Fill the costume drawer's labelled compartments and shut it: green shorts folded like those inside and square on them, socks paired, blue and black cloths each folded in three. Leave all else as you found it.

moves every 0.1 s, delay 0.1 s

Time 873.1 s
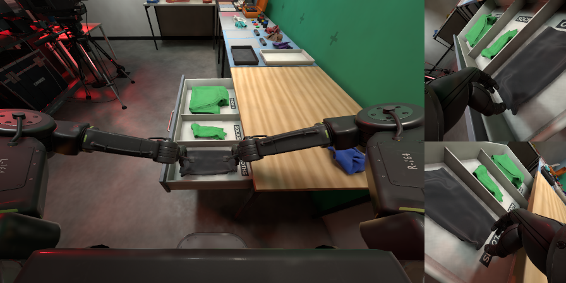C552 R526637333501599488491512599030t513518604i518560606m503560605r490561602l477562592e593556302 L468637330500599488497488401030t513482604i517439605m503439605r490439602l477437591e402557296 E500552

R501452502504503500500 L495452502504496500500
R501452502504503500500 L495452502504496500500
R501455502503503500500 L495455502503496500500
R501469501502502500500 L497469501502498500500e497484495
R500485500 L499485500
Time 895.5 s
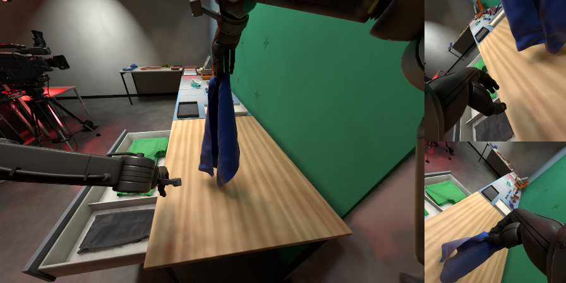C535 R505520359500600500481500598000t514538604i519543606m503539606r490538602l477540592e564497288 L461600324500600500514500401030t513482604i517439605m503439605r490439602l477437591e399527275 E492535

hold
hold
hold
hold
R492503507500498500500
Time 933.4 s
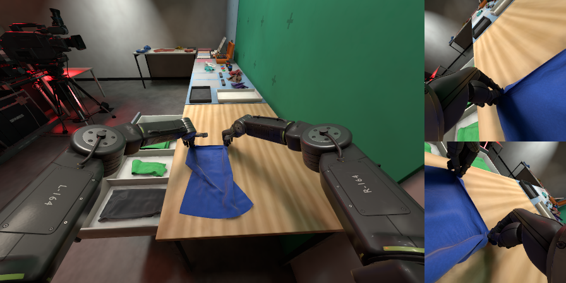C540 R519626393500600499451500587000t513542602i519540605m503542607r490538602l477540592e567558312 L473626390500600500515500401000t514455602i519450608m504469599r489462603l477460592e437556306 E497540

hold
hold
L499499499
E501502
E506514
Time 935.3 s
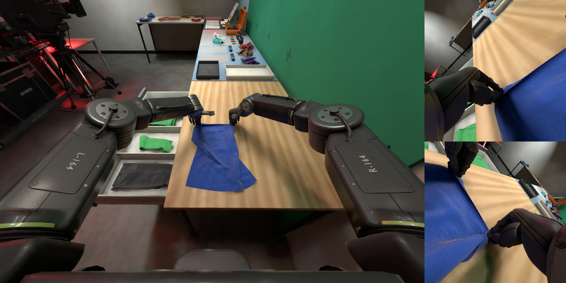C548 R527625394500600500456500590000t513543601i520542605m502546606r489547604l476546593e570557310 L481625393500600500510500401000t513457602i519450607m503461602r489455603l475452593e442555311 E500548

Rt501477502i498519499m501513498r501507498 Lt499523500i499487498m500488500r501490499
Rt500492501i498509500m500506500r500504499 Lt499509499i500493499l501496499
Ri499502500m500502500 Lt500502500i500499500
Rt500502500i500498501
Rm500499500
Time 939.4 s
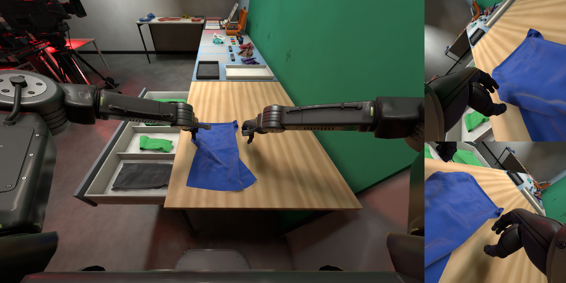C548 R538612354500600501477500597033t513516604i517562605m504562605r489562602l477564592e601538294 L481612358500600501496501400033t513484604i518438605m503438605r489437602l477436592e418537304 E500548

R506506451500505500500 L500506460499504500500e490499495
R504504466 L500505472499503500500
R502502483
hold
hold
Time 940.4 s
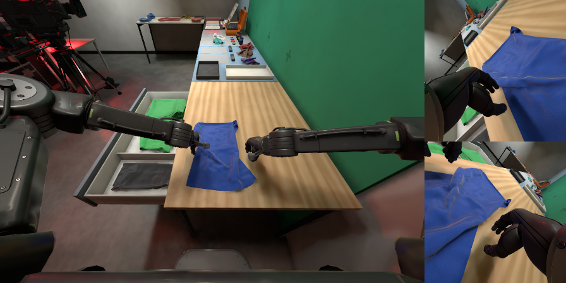C548 R539616335500600501475500597033t513516604i517562605m504562605r489562602l477564592e610542287 L482617344500600500490500401033t513484604i518438605m503438605r489437602l477436592e414538302 E500548

R494515476500485500500e507517493 L508515487500503500500
R494515478500486500500 L507515488500503500500
R495515484499490500500 L505515491
R497515492 L503515495e506508504
R498514497 L501515499
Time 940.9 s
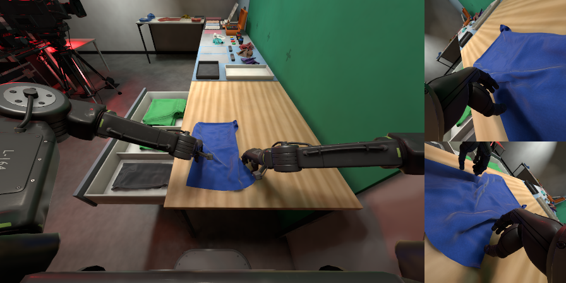C548 R536623326500600500455500589033t513516604i517562605m504562605r489562602l477564592e613548285 L486623339500600500486500401033t513484604i518438605m503438605r489437602l477436592e416542304 E500548

R499513499 L500515500
R499509499 L500510500
hold
hold
hold
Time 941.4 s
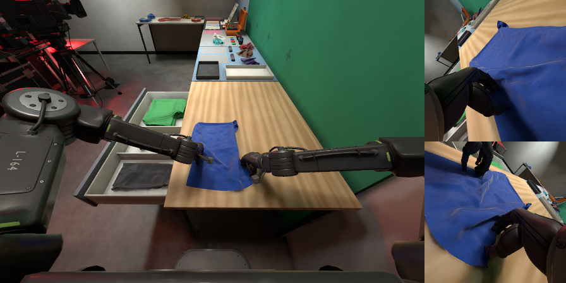C548 R536628326500600500455500589033t513517604i517562605m504562605r489562602l477564592e612551286 L486628340500600500486500401033t512484604i517438605m503438605r489437602l477436592e418545305 E500548

Lt500498500i500502500m500502500r500503500l500503500
Lt500495500i500504500m500504500r500505500l500505500
Lr500505500l500505500
Li500504500m500504500r500505500l500505500
Ri501500501 Lt500496500i500504500m500504500r500505500l500505500
Lt501496500i500504500m500504500r500505500l500505500
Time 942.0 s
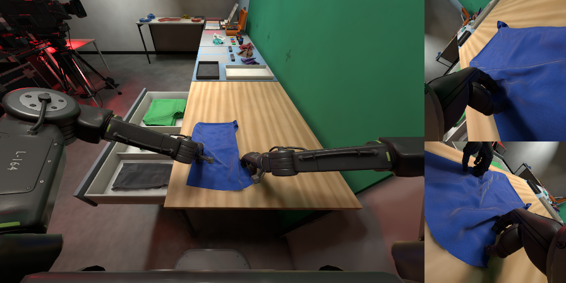C548 R536628326500600500455500589033t513516604i517562605m504562605r489562602l477564592e612551286 L486628340500600500486500401026t512481604i517442605m503443605r489444602l477442592e418545305 E500548

L499502499t501495500i500504500m500504500r500505500l500505500
Lt501495500i500504500m500504500r500505500l500505500
Lt500495500i500505500m500504500r500505500l500505500
Ri500501500 Lt500494500i500505500m500504500r500505500l500506500
Lt500494500i500505500m500504500r500506500l500506500
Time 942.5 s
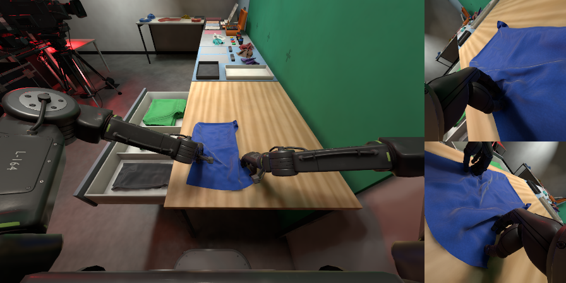C548 R536628326500600500455500589033t513516604i518562606m504562605r489562602l477564592e612551286 L486628340500600500486500401016t512477605i517448605m503449605r489451602l476450592e418545305 E500548

Lt500493500i500505500m500504500r500506500l500506500
Lt500493499i500505500m500505500r500506500l501506500
Lt501493499i500505500m500505500r500506500l501505500
Lt501493499i500506499m500505500
Li500506499m500505500
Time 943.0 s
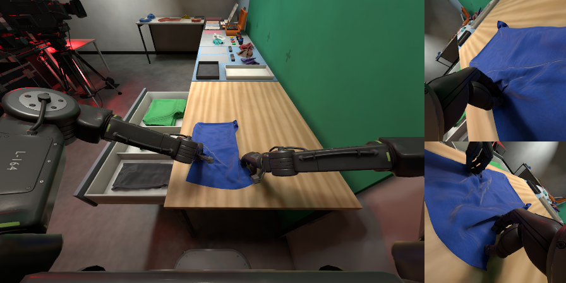C548 R536628326500600500455500589033t513516604i518562606m504562605r489562602l477564592e612551286 L486628340500600500486500401002t512469605i517454606m503456605r489460603l477459592e418545305 E500548

Ri501502500 Lt500494500i500506499m500505500
Lt500499500m500505500
Lt500496499i500502499m501501499
Lt502480492i499511495m501506497
Ri500501500 Lt504466483i498518492m501509495
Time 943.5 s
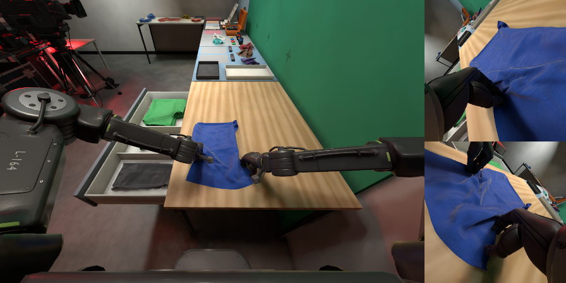C548 R536628326500600500455500589033t513516604i518562605m504562605r489562602l477564592e612551286 L486628340500600500486500401000t513469605i518458605m503459605r489462603l477460592e418545305 E500548

Lt506458473i497523487m501512493
Rm499501500
hold
Lt507462475
hold
Rt500500501i500501500m500500501
hold
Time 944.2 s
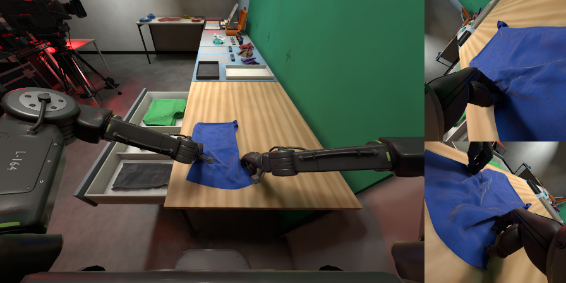C548 R536628326500600500455500589033t512517605i518562605m503562605r489562602l477564592e612551286 L486628340500600500486500401000t512464604i519457606m504462605r489462603l477460592e418545305 E500548

hold
hold
Ri500499500m501501500
Rt500500499
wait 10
L499500499
Rm499501501 L498497499
Ri499499501 L498495500
L497494500
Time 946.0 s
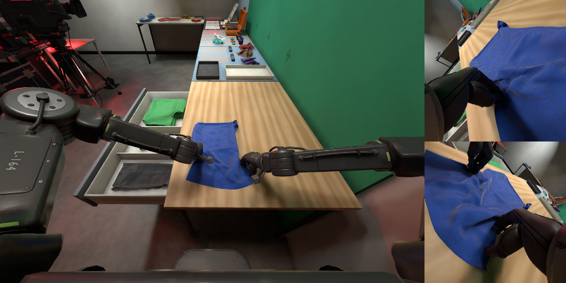C548 R536628326500600500455500589033t512516604i518562605m503562605r489562602l477564592e612551286 L486628340500600500486500401000t512463604i519456606m504462604r489462603l477460592e418545305 E500548

R501501498500504500500t500500501 L495495500500499500500
R502501496500509500500m500501500 L493497500500498500500
R502501495500512500500 L492499501500497500500
R502501495500513500500t500500499 L492500502501497500500
R501501495500513499500i501500499 L492500502501497500500
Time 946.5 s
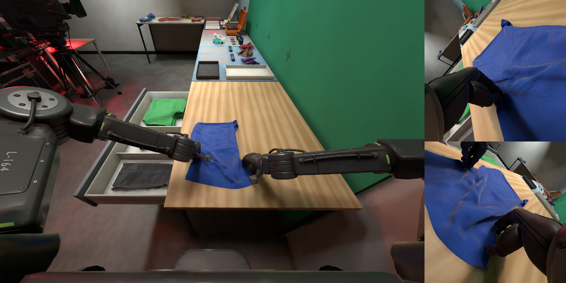C548 R536627325500600500464500593033t512517605i517562606m503563606r489562602l477564592e612552286 L483626340500600500488500401000t512463604i519456606m504462604r489462603l477460592e416544304 E500548

R501501495500513499500m501500500 L492499501
R501501495500513500500 L492499501500497500500
R501501495500512500500 L492499501
R501501495500512500500e493503507 L492500501500497500500
R501501494499513500500t500500501m500499500 L492500501500497500500
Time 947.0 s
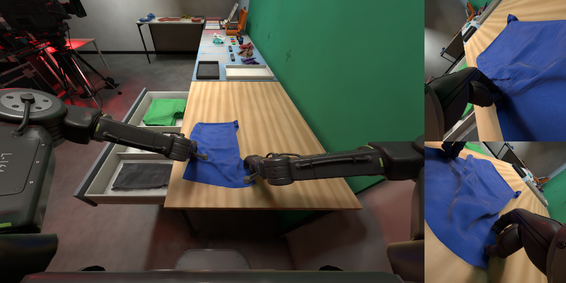C548 R537628324500600501481499598033t512517604i518562605m504563605r489562602l477564592e611555287 L480626341500600500492500400000t512463604i519456606m504462604r489462603l477460592e413545303 E500548

R501501495499513500500 L492500501500497500500
R501501495500512500500 L492499501500497500500e499497499
R501501496500508499500t501499500i499500500
Rt501498500 L498499500
Rm499499500
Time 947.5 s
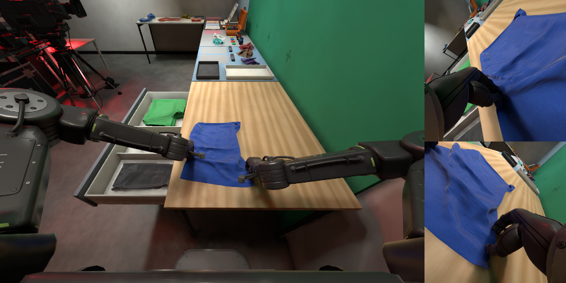C548 R538628322500600500499500600031t512518604i518562605m504562605r489562602l477564592e608556290 L477626342500600500497500400000t512463604i519456606m504462604r489462603l477460592e412544302 E500548

Rt501497500
Ri501500500
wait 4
R500490503500497501500t500498501m500501500
R499481508500493501500i500501501
R498482513500489500500t500500501
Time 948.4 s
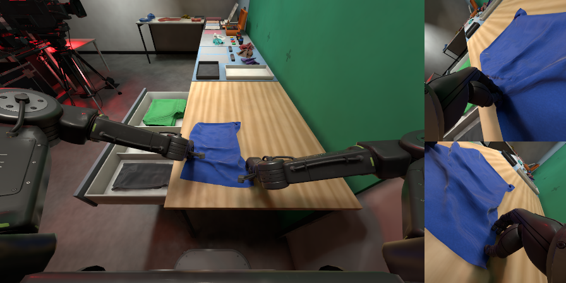C548 R538627322500600500499500600034t513516604i518562605m503562605r489562602l477564592e608556290 L477626342500600500497500400000t512463604i519456606m504462604r489462603l477460592e412544302 E500548

R498491516500488500500t500502500
R497498517500487500500i500499499
R497500517500487500500
R497500517500487500500e498492502
R497500516501488500500
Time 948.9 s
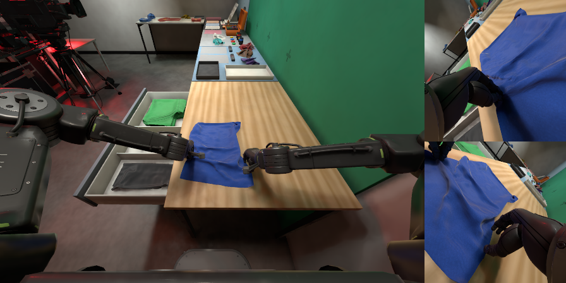C548 R536623329500600500480500598033t513516605i518562605m503563605r489562602l477564592e610552288 L477626342500600500497500400000t512463604i519456606m504462604r489462603l477460592e412544302 E500548

R498504512501491500500
R498509507500494500500
R499512504500496500500
R499512503
R501508502500504500500
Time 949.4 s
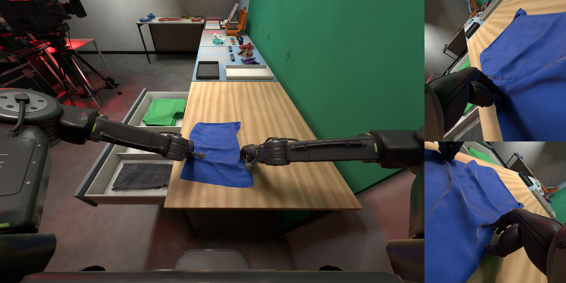C548 R536626335500600500468500595033t513516605i518562605m503563605r489562602l477564592e609551289 L477626342500600500497500400000t512463604i519456606m504462604r489462603l477460592e412544302 E500548

R504503500500509500500
R506501499500513500500
R506501499501514500500t499500499
R506501499501515500500
R507501498500515500500i499501501
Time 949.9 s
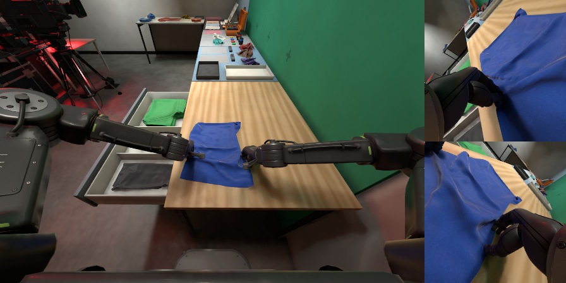C548 R537628336500600500479500598033t513517605i518562605m503563605r489562602l477564592e608554290 L477626342500600500497500400000t512463604i519456606m504462604r489462603l477460592e412544302 E500548

R507500498500515500500e495503504
R507500498500515500500e496500504
R506501498500515500500
R506498499500513500500
R502483501
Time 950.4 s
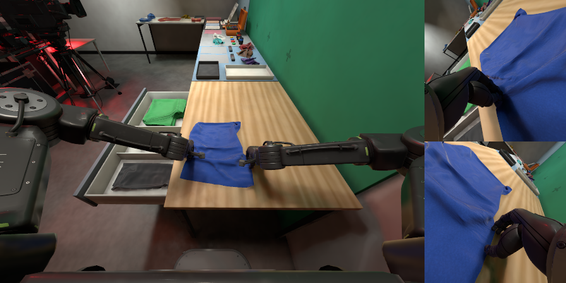C548 R540628335500600500502500600033t512516604i517562606m503563605r489562602l477564592e607554291 L477626342500600500497500400000t512463604i519456606m504462604r489462603l477460592e412544302 E500548

R499469504500501499500
R497471504
R498484501
hold
hold
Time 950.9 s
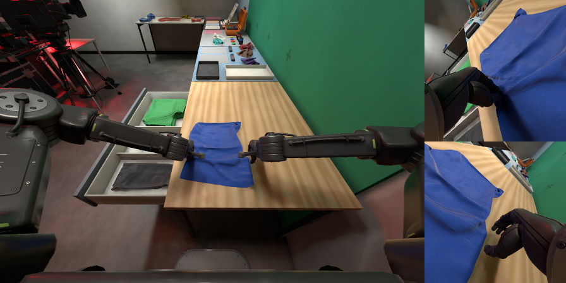C548 R540620337500600500507500600034t512516604i517563606m503563605r489562602l477564592e607551291 L477626342500600500497500400000t512463604i519456606m504462604r489462603l477460592e412544302 E500548

hold
hold
hold
R500500500
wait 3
R494510502500495500500
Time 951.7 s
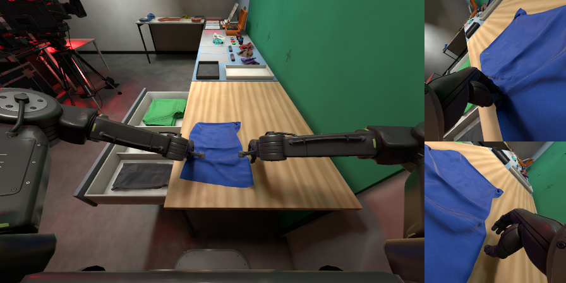C548 R540619337501600500507500600034t512516604i517563606m503563605r489562602l477564592e607551291 L477626342500600500497500400000t512463604i519456606m504462604r489462603l477460592e412544302 E500548

R489519505500491500500
R489521505500492500500e491507509
R494516503
R498512502
R499509501
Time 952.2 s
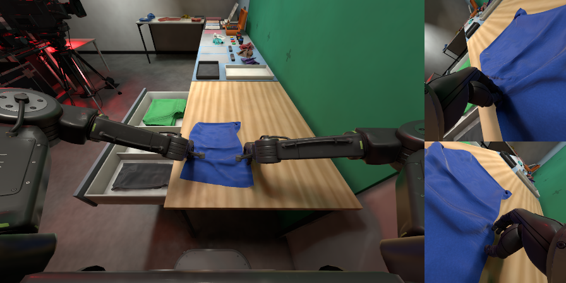C548 R537626339501600500499500600034t512516604i517563606m503563605r489562602l477564592e605553293 L477626342500600500497500400000t512463604i519456606m504462604r489462603l477460592e412544302 E500548

R499506500
Ri501499499
hold
hold
hold
Rt501503500i500499500m500499500r500495500l500496500
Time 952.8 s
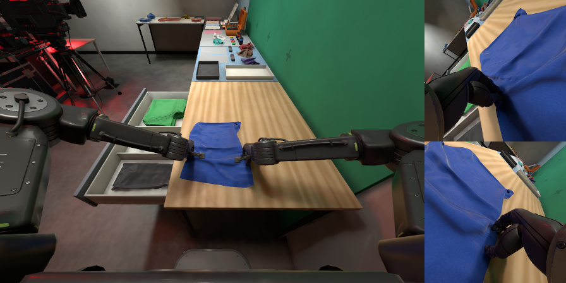C548 R537628339501600501499499600033t512516604i518562605m503562605r489562602l477564592e604555294 L477626342500600500497500400000t512463604i519456606m504462604r489462603l477460592e412544302 E500548

Rt502515497i500493499m501496499
Rt503529491i499486497m501492498l500496500
Rt504536484i499480494m501489497r500498500l500497500
R500501499t503527486i499483494m500490497r500496500l500496500
Rt502516491i500486495m500492498r500494500l500494500
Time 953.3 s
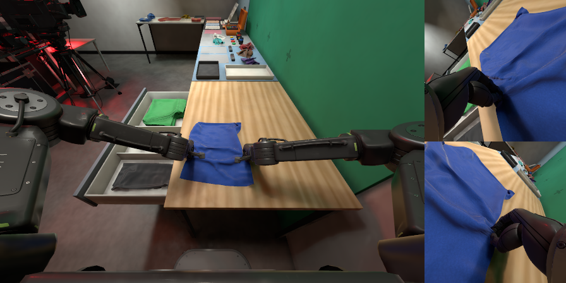C548 R537628339501600500499500600000t514541597i517551603m504554603r489557602l476558592e604555294 L477626342500600500497500400000t512463604i519456606m504462604r489462603l477460592e412544302 E500548

Ri500485495m500492498
Rt503516491i500484494m500492498r500496500l501495500
Rt503517490i499483494m500491498r500497500l501496500
Rt503518489i499482493m500491497r500497500
Rt503519489m500491497r500497500l500498500
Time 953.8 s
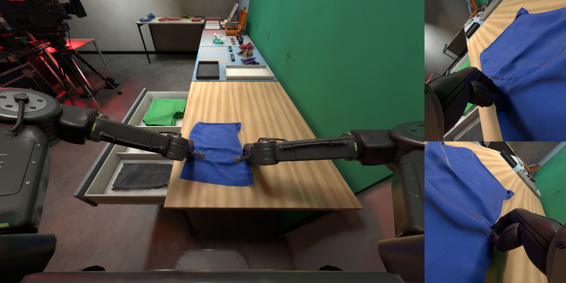C548 R537628339501600500499500600000t514542598i517551604m503551604r489550603l477551592e604555294 L477626342500600500497500400000t512463604i519456606m504462604r489462603l477460592e412544302 E500548

Rt503520488i499481492m501490496r500497500l500498500
Rt502520488l500497500
Rt502520488i497479492m500496499r500497500
Rl500498500
Rt503519488i496479491m500498500l500498500
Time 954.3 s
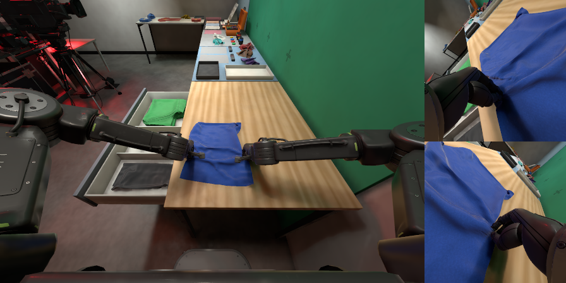C548 R537628339500600501499499600000t515544598i520551605m504541601r489546603l477547592e604555294 L477626342500600500497500400000t512463604i519456606m504462604r489462603l477460592e412544302 E500548

Rt503521486i497477490m500497499r500498500l500498500
Rl500498500
Rm500497499
Rt504521486i498476489r500499499l500499500
Rl500499500
Rm501497499
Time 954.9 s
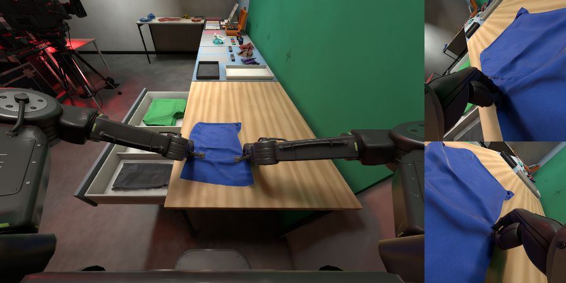C548 R537628340500600501498499600000t513544599i518551606m503540601r489543602l477545592e604555294 L477626342500600500497500400000t512463604i519456606m504462604r489462603l477460592e412544302 E500548

Rt504522486r500499500
hold
Rm500497498
Rt504522485i497475489l500499500
Rm500496498
hold
Ri497474488
R500499500r500499500 L500497500
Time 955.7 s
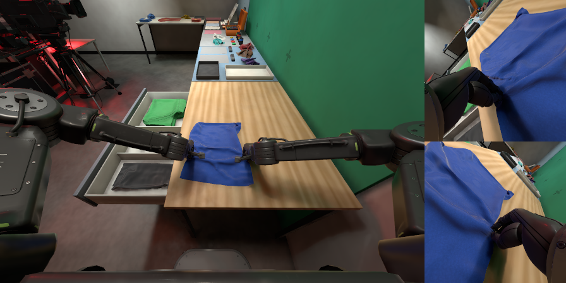C548 R537628340500600501499499600000t514544599i519551606m504540602r489542602l477543592e604554294 L477626342500600500497500400000t512463604i519456606m504462604r489462603l477460592e412544302 E500548

R500494500 L500493500
R500488500 L499489499
R499484499t504523484 L499486498
R499482498 L500485498
R499482499 L500486499
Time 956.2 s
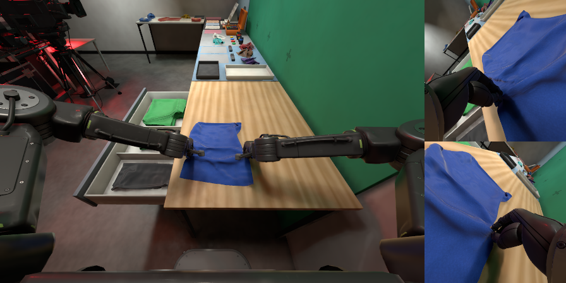C548 R537624339501600500499500600000t514545599i519552606m504539602r489541602l477543592e604553293 L476622341500600500497500400000t512463604i519456606m504462604r489462603l477460592e411542301 E500548

R500483500l500499500 L500487500
R500483500m500496498 L500487500
R500479501e502486498 L500482500
R499472503 L500474502
R499467506 L500467504e499479494
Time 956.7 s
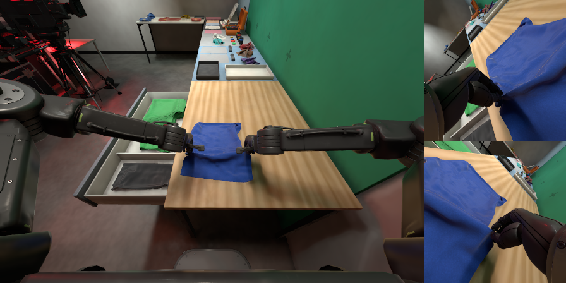C548 R537615340500600500499500600000t514545599i519552606m505539602r489541602l477542592e605549292 L477615342500600500497500400000t512463604i519456606m504462604r489462603l477460592e410538300 E500548

R499464507 L499464505500499500500e500477493
R500464507 L499463505
R500463507 L500463505
R500463507 L500464505
R500464507 L500464505500499500500
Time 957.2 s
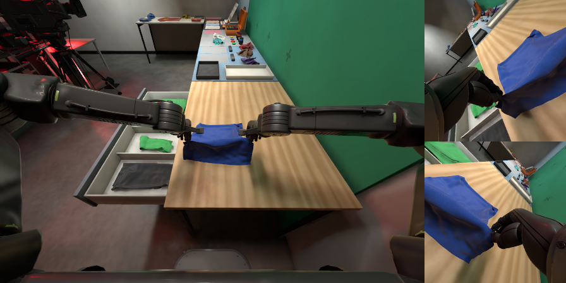C548 R536599343501600500499500600000t514545599i519552606m505539602r489541602l477542592e606541291 L476599345500600500497500400000t512463604i519456606m504462604r489462603l477460592e409529296 E500548

R499464505e498481497 L499463504e500483492
R499464503e496474495 L499463502e500482491
R499463501e495471494 L499463500e500483491
R499462500e495470492 L499463498500499500500e499485491
R499463500e495472492 L499464498e500486492
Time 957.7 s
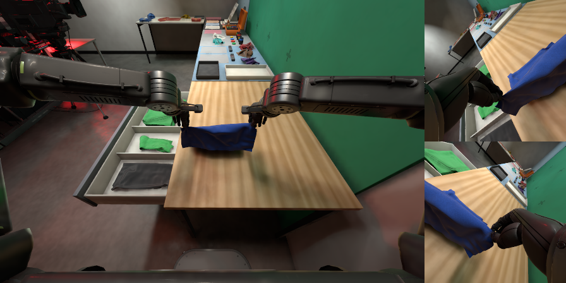C548 R536583345501600500499500600000t514545599i519552606m505539602r489541602l477542592e605531289 L476583346500600500498500400000t512463604i519456606m504462604r489462603l477460592e408521292 E500548

R499463500e494475492 L499464499e500486492
R499463500e493474491 L499463499500499500500
R499463501e493477492 L499463499
R499463501e492477491 L499463499e504483491
R499463500e492477490 L500463499e506479488
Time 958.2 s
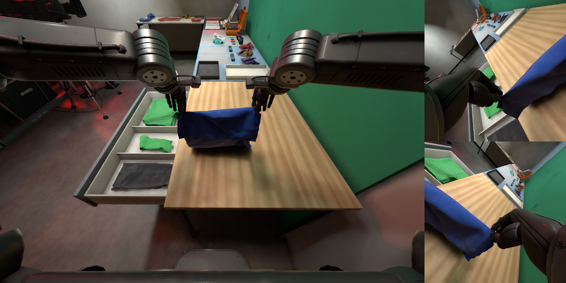C548 R536566346501600500499500600000t514545599i519552606m505539602r489541602l477542592e602519285 L476566346500600500500500400000t512463604i519456606m504462604r489462603l477460592e408514288 E500548

R499463500e492479491 L500463499500499500500e507479488
R499463500e490478490 L499463499e508478487
R499471500e491481491 L499471499e507482489
Le505489493
R500494499
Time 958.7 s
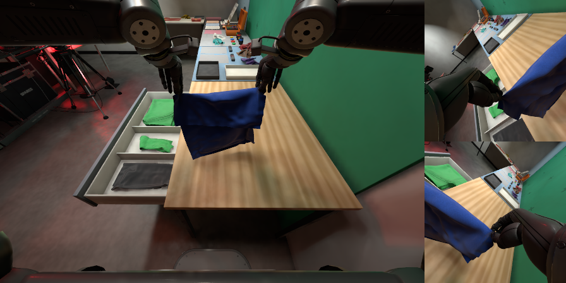C548 R536551347501600500499500600000t514545599i519552606m505539602r489541602l477542592e599509280 L476551346500600500501500400000t512463604i519456606m504462604r489462603l477460592e411505282 E500548

L500499499
hold
hold
hold
hold
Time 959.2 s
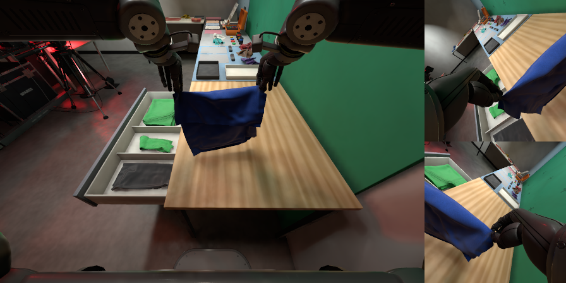C548 R536550347501600500499500600000t514545599i519552606m505539602r489541602l477542592e598508279 L476550346500600500501500400000t512463604i519456606m504462604r489462603l477460592e411504281 E500548

hold
hold
hold
hold
hold
